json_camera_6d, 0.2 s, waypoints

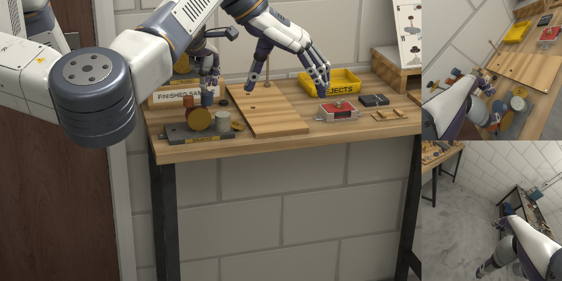R 123 -91 1075, 2 89 46, 100 3 -9, 96, tips 15 -12 123, 21 106 124, 4 106 125, -13 107 122, -28 104 102. L -7 -140 1635, 2 89 46, -28 44 -85, 44, tips 15 -17 125, 24 -76 126, 6 -77 126, -10 -41 58, -22 -41 52. Base. Camera 757, -2 -89 -46
{"right": {"position": [0.123, -0.091, 1.075], "rotation": [0.089, -0.459, 0.884, 0.996, 0.026, -0.087], "gripper": 0.096, "thumb": [0.015, -0.012, 0.123], "index": [0.021, 0.106, 0.124], "middle": [0.004, 0.106, 0.125], "ring": [-0.013, 0.107, 0.122], "little": [-0.028, 0.104, 0.102]}, "left": {"position": [-0.007, -0.140, 1.635], "rotation": [0.959, 0.113, -0.260, -0.283, 0.445, -0.850], "gripper": 0.044, "thumb": [0.015, -0.017, 0.125], "index": [0.024, -0.076, 0.126], "middle": [0.006, -0.077, 0.126], "ring": [-0.010, -0.041, 0.058], "little": [-0.022, -0.041, 0.052]}, "base": [0.000, 0.000, 0.000]}

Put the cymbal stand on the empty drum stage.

{"right": {"position": [0.123, -0.091, 1.075], "rotation": [0.089, -0.459, 0.884, 0.996, 0.026, -0.087], "gripper": 0.096, "thumb": [0.015, -0.012, 0.123], "index": [0.021, 0.106, 0.124], "middle": [0.004, 0.106, 0.125], "ring": [-0.013, 0.107, 0.122], "little": [-0.028, 0.104, 0.102]}, "left": {"position": [0.016, -0.175, 1.656], "rotation": [0.960, 0.114, -0.256, -0.280, 0.437, -0.855], "gripper": 0.047, "thumb": [0.015, -0.016, 0.124], "index": [0.024, -0.078, 0.125], "middle": [0.006, -0.078, 0.126], "ring": [-0.010, -0.041, 0.062], "little": [-0.021, -0.040, 0.056]}, "base": [0.000, 0.000, 0.000]}
